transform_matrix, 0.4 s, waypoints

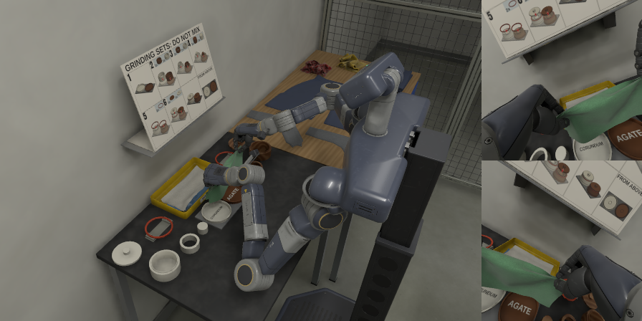R 529 -99 227, 30 14 -94, 95 -3 30, 0, tips 15 34 124, 17 49 124, 7 45 62, -10 43 56, -22 42 51. L 521 83 199, 34 -25 -91, -94 -11 -32, 0, tips 14 -36 125, 17 -50 125, 6 -45 63, -10 -43 56, -22 -42 51. Base. Camera -92 982 1170, 38 -68 -63, -87 -49 1
right matrix: -0.012 0.954 0.299 0.529 0.989 -0.033 0.145 -0.099 0.148 0.298 -0.943 0.227; gripper: 0.000; thumb: 0.015 0.034 0.124; index: 0.017 0.049 0.124; middle: 0.007 0.045 0.062; ring: -0.010 0.043 0.056; little: -0.022 0.042 0.051
left matrix: 0.021 -0.941 0.337 0.521 -0.961 -0.112 -0.254 0.083 0.277 -0.318 -0.907 0.199; gripper: 0.000; thumb: 0.014 -0.036 0.125; index: 0.017 -0.050 0.125; middle: 0.006 -0.045 0.063; ring: -0.010 -0.043 0.056; little: -0.022 -0.042 0.051
base: 0.000 0.000 0.000

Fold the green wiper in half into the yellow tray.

right matrix: -0.037 0.952 0.305 0.531 0.986 -0.015 0.165 -0.098 0.161 0.307 -0.938 0.210; thumb: 0.016 0.044 0.121; index: 0.018 0.042 0.122; middle: 0.007 0.044 0.063; little: -0.021 0.041 0.052
left matrix: -0.038 -0.950 0.310 0.529 -0.981 -0.024 -0.194 0.085 0.191 -0.311 -0.931 0.206; thumb: 0.016 -0.050 0.121; index: 0.019 -0.037 0.120; little: -0.021 -0.041 0.052
